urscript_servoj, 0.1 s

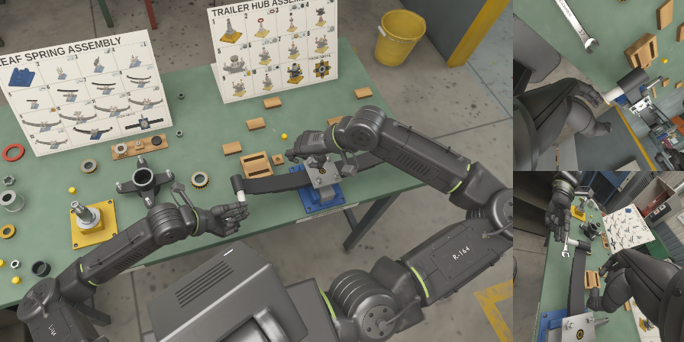R joints 128 83 -118 125 108 -59 -15, 413 -255 232, 0 0 -100, 58 81 0, 13, tips 14 21 90, 14 58 92, 6 36 62, -8 34 55, -18 33 50. L joints 46 33 -64 126 66 -55 172, 377 -95 158, 7 -100 3, 1 3 100, 36, tips 12 -15 104, 20 -63 105, 6 -63 105, -8 -34 56, -18 -33 50. Torso joints 709. Base. Camera 38 8 988, 45 -17 -88, -30 -95 3
servoj([2.2374, 1.4437, -2.0653, 2.1833, 1.8906, -1.0345, -0.2614]) # right
rq_move(213) # right
set_thumb([0.014, 0.021, 0.090]) # right
set_index([0.014, 0.058, 0.092]) # right
set_middle([0.006, 0.036, 0.062]) # right
set_ring([-0.008, 0.034, 0.055]) # right
set_little([-0.018, 0.033, 0.050]) # right
servoj([0.8029, 0.5713, -1.1131, 2.1999, 1.1598, -0.9546, 3.0080]) # left
rq_move(142) # left
set_thumb([0.012, -0.015, 0.104]) # left
set_index([0.020, -0.063, 0.105]) # left
set_middle([0.006, -0.063, 0.105]) # left
set_ring([-0.008, -0.034, 0.056]) # left
set_little([-0.018, -0.033, 0.050]) # left
set_torso([0.709])
set_base([0.000, 0.000, 0.0000])

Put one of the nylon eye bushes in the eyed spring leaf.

rq_move(212) # right
set_index([0.014, 0.058, 0.091]) # right
set_middle([0.006, 0.036, 0.061]) # right
set_ring([-0.008, 0.034, 0.056]) # right
servoj([0.8095, 0.5687, -1.1095, 2.1832, 1.1758, -0.9531, 2.9927]) # left
rq_move(141) # left
set_middle([0.006, -0.064, 0.105]) # left
set_little([-0.018, -0.033, 0.049]) # left
set_base([0.000, 0.000, 0.0004])
